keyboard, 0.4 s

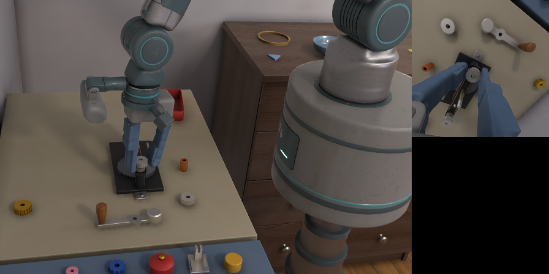R -84 584 831, -6 100 -2, -90 -7 -43, 27. Base. Camera 652, 5 52 85, 100 -10 0

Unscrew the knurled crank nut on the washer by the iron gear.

> d8 s7 q46 x12
